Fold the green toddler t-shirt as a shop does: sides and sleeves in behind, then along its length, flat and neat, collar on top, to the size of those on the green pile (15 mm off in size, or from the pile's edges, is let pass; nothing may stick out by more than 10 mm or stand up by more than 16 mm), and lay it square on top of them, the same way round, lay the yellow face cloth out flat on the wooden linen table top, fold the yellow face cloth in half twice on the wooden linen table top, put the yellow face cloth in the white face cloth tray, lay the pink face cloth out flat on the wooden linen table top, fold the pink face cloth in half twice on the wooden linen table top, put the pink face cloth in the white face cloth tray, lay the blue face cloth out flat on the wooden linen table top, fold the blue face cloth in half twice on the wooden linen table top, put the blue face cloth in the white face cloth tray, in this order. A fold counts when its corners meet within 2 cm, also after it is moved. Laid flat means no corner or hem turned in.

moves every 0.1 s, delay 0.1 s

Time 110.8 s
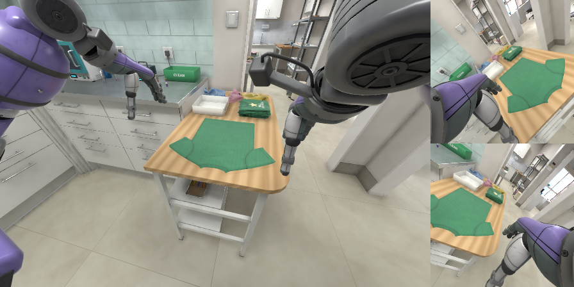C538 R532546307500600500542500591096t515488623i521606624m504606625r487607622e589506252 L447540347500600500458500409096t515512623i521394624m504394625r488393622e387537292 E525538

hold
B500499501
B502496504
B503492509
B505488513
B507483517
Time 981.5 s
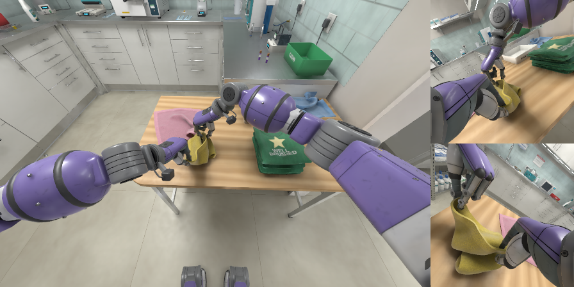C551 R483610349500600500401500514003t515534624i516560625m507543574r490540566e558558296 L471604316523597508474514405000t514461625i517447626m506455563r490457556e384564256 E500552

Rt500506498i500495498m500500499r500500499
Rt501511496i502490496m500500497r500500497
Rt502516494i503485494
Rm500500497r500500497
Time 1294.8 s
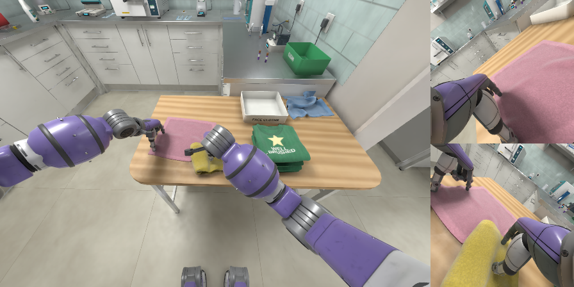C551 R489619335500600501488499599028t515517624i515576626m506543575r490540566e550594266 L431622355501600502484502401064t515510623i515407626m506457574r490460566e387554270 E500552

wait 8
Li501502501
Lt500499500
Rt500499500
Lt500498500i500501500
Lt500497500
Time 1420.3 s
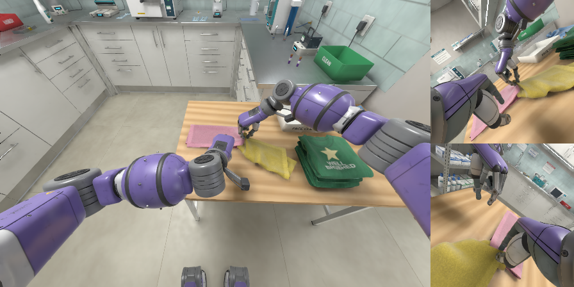C551 R526613351500600500400500500000t515537623i516555624m507545563r490543556e581552289 L502604323508595530477531408015t515474624i515432625m506457574r490460566e418578278 E500552

L464504510489493502500t500502500i500498500e480489497
L466506510489493502500e481490496
L468507511490493502500t500502500i500498500e483490496
L470507511491494501500e485491497
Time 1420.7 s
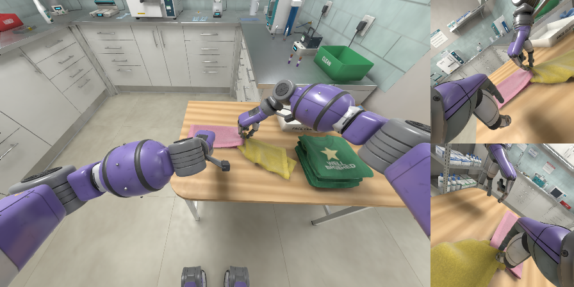C551 R526613351500600500400500500000t515537623i516555624m507545563r490543556e581552289 L486606326503599513488513402019t515476624i515430625m506457574r490460566e407572277 E500552

L473507511492494501500t500502500
L477507510493495501500
L482506509494496501500
L488504505
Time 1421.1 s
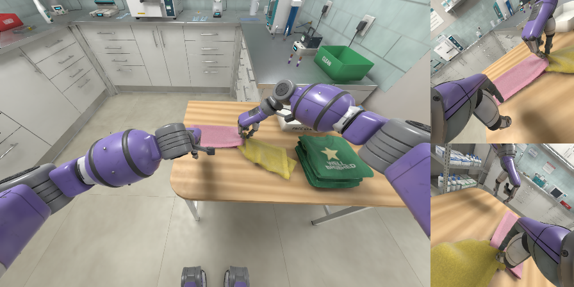C551 R526613351500600500400500500000t515537623i516555624m507545563r490543556e581552289 L476609330501600503494503400021t515478624i515428625m506457574r490460566e404570276 E500552

hold
hold
hold
L496504507501499501500t501499500
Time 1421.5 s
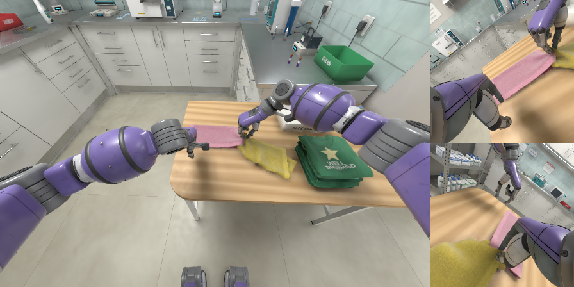C551 R526613351500600500400500500000t515537623i516555624m507545563r490543556e581552289 L473610331501600500496500400021t515478624i515428625m506457574r490460566e403569275 E500552

L492508515502499501500t500498500i499502500
L489510519503499500500t500496500i500503500m500500499r500500499
L489509518503499500500t500498500i500501500m499500500r500500499
L489509518503498500500t500497500i500502500
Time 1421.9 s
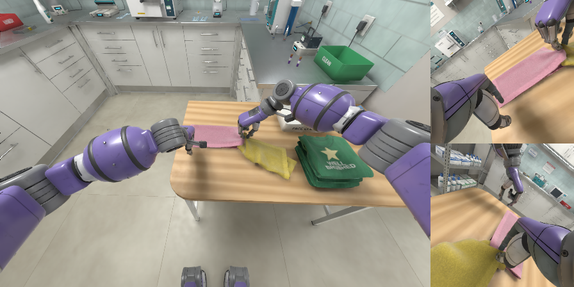C551 R526613351500600500400500500000t515537623i516555624m507545563r490543556e581552289 L470613337500600503498503400018t515476624i515430625m506457574r490460566e402570275 E500552

L490510517503498500500t501493499i501507499m500500498r500500499
L493510512t500499500i500501500m501500500r500500501
L497510506t500502500m500500501r500500501
L500510502
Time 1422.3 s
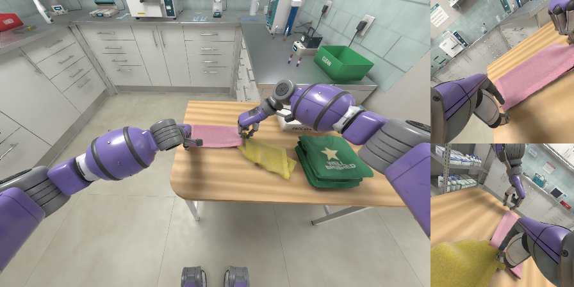C551 R526613351500600500400500500000t515537623i516555624m507545563r490543556e581552289 L466616343500600506500506400012t515472624i516433625m507457573r490460566e402570274 E500552

L500510501e501501500
L500510501t500501500e501500500
L499508502t500499500i500501500
L500506501501500500500t500496499i500503499m500500499r500500499
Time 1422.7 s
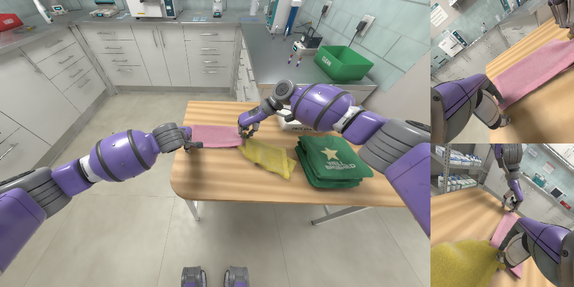C551 R526613351500600500400500500000t515537623i516555624m507545563r490543556e581552289 L466621343500600506500506400016t515475624i515431625m506457574r490460566e403571274 E500552

L500502502t500498500i500501500m500499500r500501500
L500502502501500500500i500501500r500501500
L500501502501500500500t500496499i500504499m500500498r500500499
L500501502t500498501i499501501m500500501r500499500
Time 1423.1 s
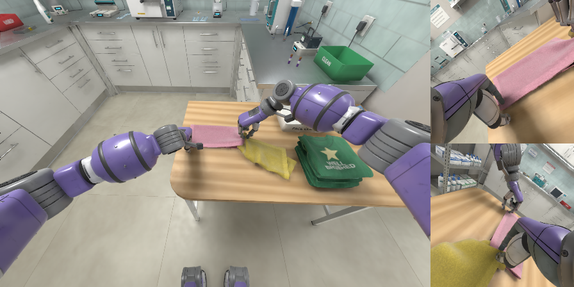C551 R526613351500600500400500500000t515537623i516555624m507545563r490543556e581552289 L466621344500600508499508400013t515473624i516434625m506456574r490460566e403572274 E500552

L500501502501500500500t500499500i499500500m500500501
Lt500495499i500504499m500500499r500500499
L500501502501500500500t501492498i501506499m500500497r500500497
Lt501490498i501508499m500500497
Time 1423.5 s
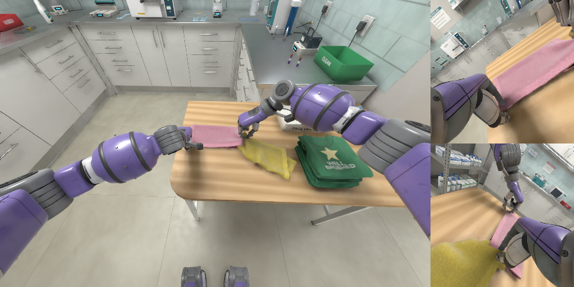C551 R526613351500600500400500500000t515537623i516555624m507545563r490543556e581552289 L466622345500600509499509400005t515467623i516438624m506456572r490460564e403572274 E500552

L500501502501500500500t500497499i500503499m500500497r500500497
Lt499505502i499496502m500500503r500500503
L500500502501500500500t499503502i500499502
L500500502502500500500
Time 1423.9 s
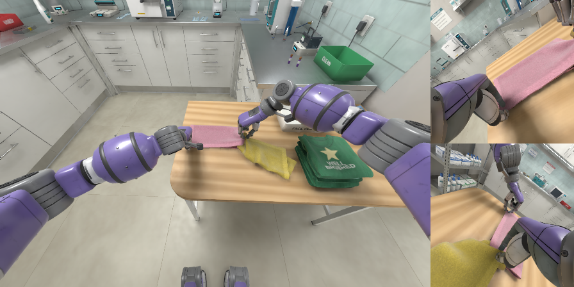C551 R526613351500600500400500500000t515537623i516555624m507545563r490543556e581552289 L466622346500600510499510401002t515466623i516440624m506457572r490460564e403572274 E500552

Lt500496501i500503501
L500501502501500500500t500497499i500502499
L500501502501500500500t501492498i501506498m500500498r500500498
L500501502502500500500t501488496i502511496m500500497r500500497
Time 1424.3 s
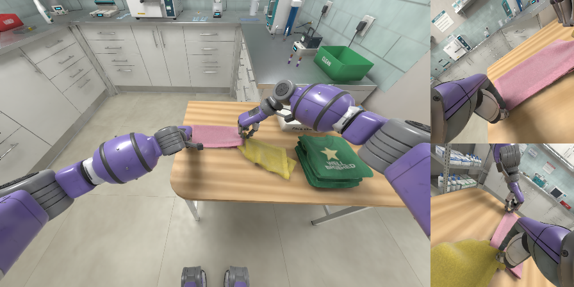C551 R526613351500600500400500500000t515537623i516555624m507545563r490543556e581552289 L466621347500599512499512401000t515463624i516444625m506457574r490460566e403572273 E500552

Lm500500497
L500500501m500500497r500500497
Lm500500497r500500497
Lm500500497
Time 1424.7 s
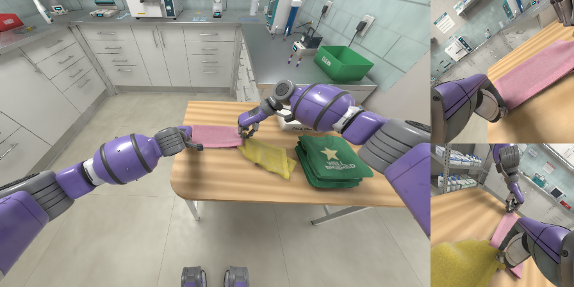C551 R526613351500600500400500500000t515537623i516555624m507545563r490543556e581552289 L466622347500599514499514401000t516458623i517449624m506456570r490460562e403573273 E500552

Lm500500497r500500497
Lm500500497
Lm500500497r500499497
Lm500500497
Lm500500497r500499498
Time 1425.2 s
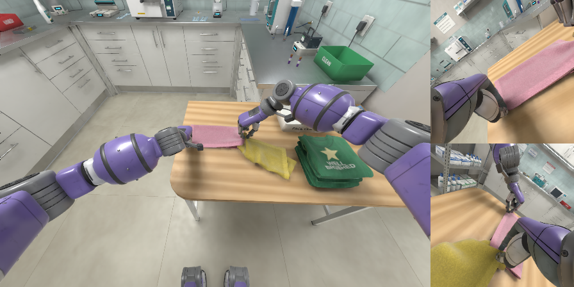C551 R526613351500600500400500500000t515537623i516555624m507545563r490543556e581552289 L466621347500599514499514401000t515459623i517448624m506456566r490459558e403573273 E500552

L500499500m500499498r500499498
L500495502r500499499
L501490504m500499499r500499499
L501487506
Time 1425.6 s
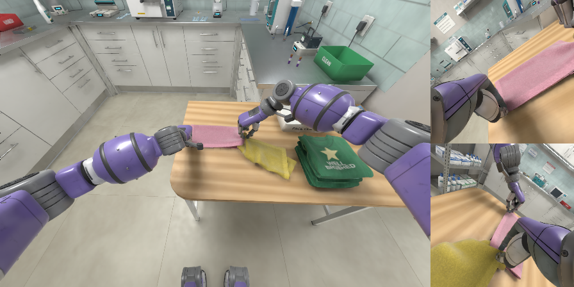C551 R526613351500600500400500500000t515537623i516555624m507545563r490543556e581552289 L466620347500599514499514401000t515459623i517448624m506455563r490458556e403572273 E500552

L502487506
L502487506
L501490505t499500502i499499502m500502512r500503511
L500494503
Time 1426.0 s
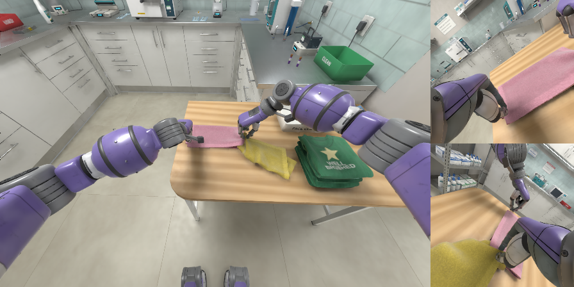C551 R526613351500600500400500500000t515537623i516555624m507545563r490543556e581552289 L467615350500599514499514401000t515459623i517448624m506455563r490457556e404571276 E500552

Lt500498501i500502501
Lt501496499i501505499m500499502r500500502
L500500501500501500500t501495498i501506498
L499501503500504500500t501498499i501502499
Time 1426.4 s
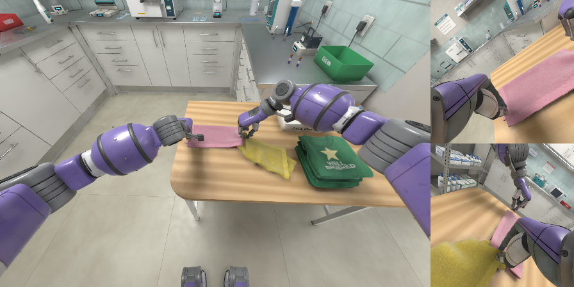C551 R526613351500600500400500500000t515537623i516555624m507545563r490543556e581552289 L467614350500599514499514401000t515459625i517447626m506457574r490460566e404570276 E500552

L497502505499506500500t501501499i500499499
L497503505499508500500t500506500i499493500
L498502505499509500500t500503500i499497500
L498502505499509500500t500507500i499493500
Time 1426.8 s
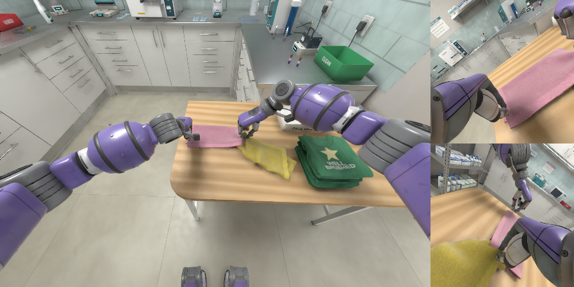C551 R526613351500600500400500500000t515537623i516555624m507545563r490543556e581552289 L466615352501599513490513401000t515462624i516444625m506456574r490460566e403569276 E500552

L498502506499508500500t500503500i499497500
L497503506499508500500t500507500i499493500
L498502505499508500500t500503500i499497500
L498502505499508500500t500506500i499494500
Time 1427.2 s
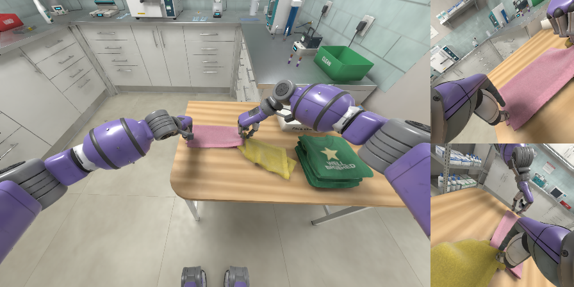C551 R526613351500600500400500500000t515537623i516555624m507545563r490543556e581552289 L465616354502599511477511403007t515469624i515438625m506456574r490460566e401566277 E500552

L498502505500508500500t500503500i500497500
L497502506500508500500t500506500i500494500
L497502505499508500500t500503500i500497500
L497502506499508500500t501506500i500494500
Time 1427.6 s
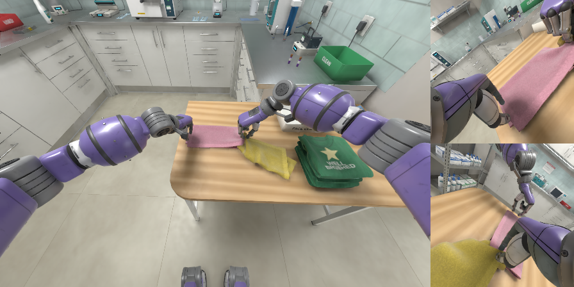C551 R526613351500600500400500500000t515537623i516555624m507545563r490543556e581552289 L465617356503599510468511406014t515473624i515433625m506456574r490460566e400565277 E500552

L498503505499507500500
L499505503t500503500
L500508501
L500510500
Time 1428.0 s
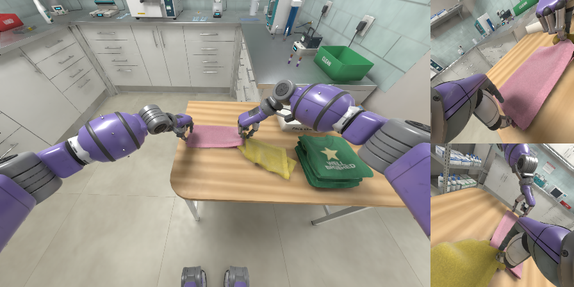C551 R526613351500600500400500500000t515537623i516555624m507545563r490543556e581552289 L464619358504600508460509409021t515478624i515429625m506456574r490460566e401564278 E500552

L500509500
hold
Lt500502500i500498500
L500501501499498500500
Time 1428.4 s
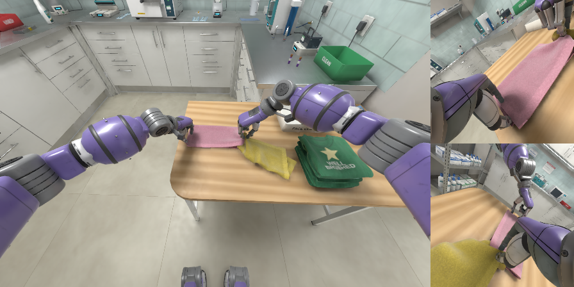C551 R526613351500600500400500500000t515537623i516555624m507545563r490543556e581552289 L464621358504600509461509409021t515478624i515428625m506456574r490460566e401565278 E500552

L500501502499496500500t500505500i499496500
L500501503499495500500i499496500
L500501503500495501500t500506500i499494500
L499501503500495501500t501506500i500494500
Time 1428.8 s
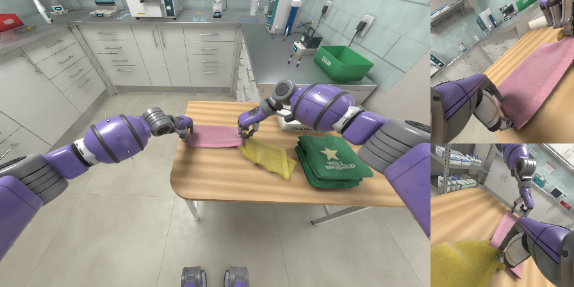C551 R526613351500600500400500500000t515537623i516555624m507545563r490543556e581552289 L464621359503600507465508407025t515481624i515426625m506456574r490460566e402565278 E500552

L499501502499495500500t501507500i500493500
L499501502499494500500t501506500
L500501503499494500500t500508500i500494500e503499503
L500501503500495501500
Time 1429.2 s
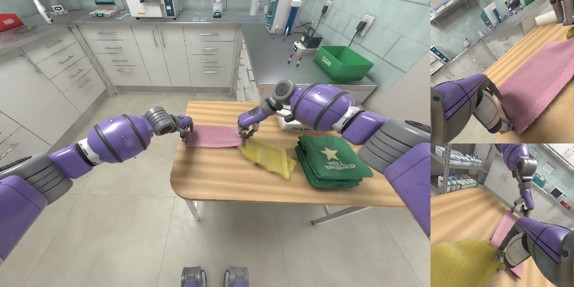C551 R526613351500600500400500500000t515537623i516555624m507545563r490543556e581552289 L464621360502600507473507404033t515486624i515419625m506456574r490460566e403566279 E500552

L499500503500495501500t500508500i500494500
L499501502499495500500
L499501502499495500500
Lt500498500i500501500
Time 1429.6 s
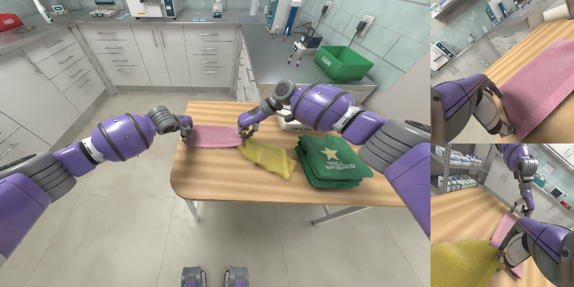C551 R526613351500600500400500500000t515537623i516555624m507545563r490543556e581552289 L463621361502600506480506402042t515492624i515414625m506456574r490460566e405566280 E500552

Lt500491500i500508500m500500499r500499499
Lt501486500i501512500m500500497r500500497
Lt501487500i501512500
Lm500500497r500500497
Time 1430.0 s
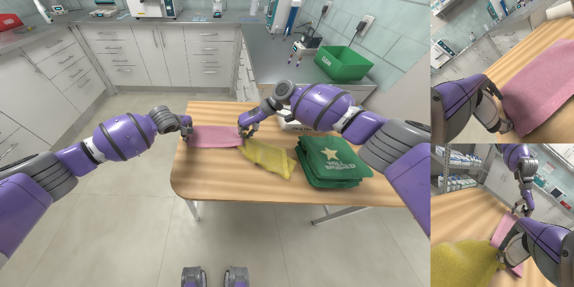C551 R526613351500600500400500500000t515537623i516555624m507545563r490543556e581552289 L463621361501600506481506402029t515483624i516422625m506456572r490460564e406566281 E500552

Lt500495500m500500497r500500497
Li500503500m500500497r500500497
Lm500500497r500499498
L500500501t500501500i500501500m500500499
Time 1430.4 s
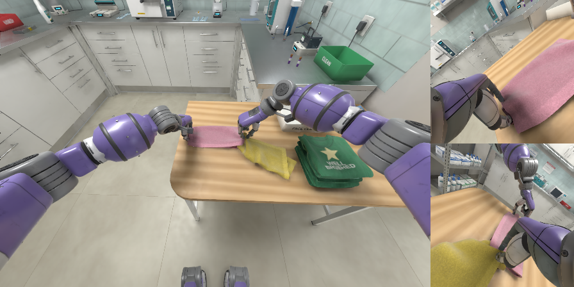C551 R526613351500600500400500500000t515537623i516555624m507545563r490543556e581552289 L463621361501600506481506402020t515477624i516427625m506456568r490460560e405566280 E500552

L500500502500499500500i500499500m500500503r500500503
L500501503t499508500i499495500m500500506r500501505
L500501503500498500500t500508500i499492500m500500506r500501506
Lt500507500i499494500r500500503
L500501502499499500500t500505500i499494500
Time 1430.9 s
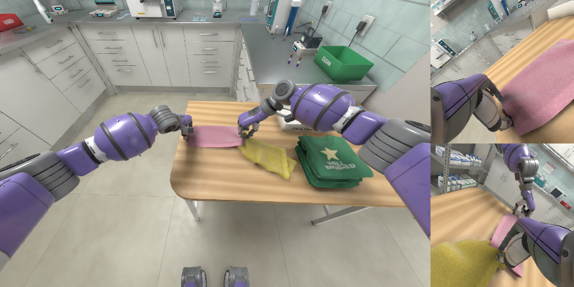C551 R526613351500600500400500500000t515537623i516555624m507545563r490543556e581552289 L463621362501600506483506402027t515482624i515424625m506456573r490460565e406566281 E500552

L499501503499499500500t500507500i500494500
L499500503500498500500t500508500i500494500
L500501502500498500500t500509500i500493500
L500501502t500508500
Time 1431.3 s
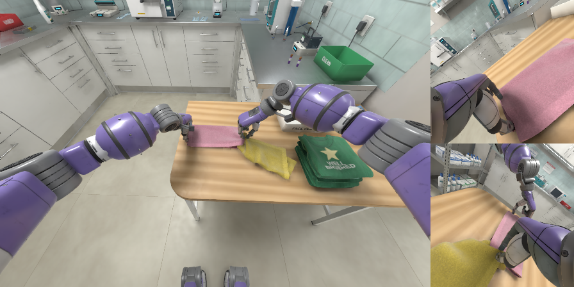C551 R526613351500600500400500500000t515537623i516555624m507545563r490543556e581552289 L463621363501600506485506401040t515491624i515416625m506456574r490460566e407566282 E500552

L500501503499499500500t500509500i500491500
L500501503500498500500t500514499i500486499
Lt500513499i500486499
Lt501510499
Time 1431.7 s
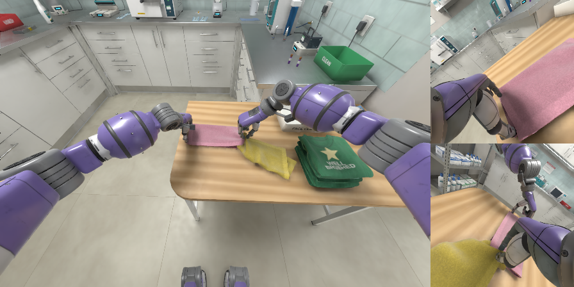C551 R526613351500600500400500500000t515537623i516555624m507545563r490543556e581552289 L463621364501600505487505401056t515502624i515404625m506456574r490460566e408566282 E500552

Lt501505499
Lt500492502i500508502m500500499
Lt500480502i501519503m500500497r500500497
Lt501472501i501526502
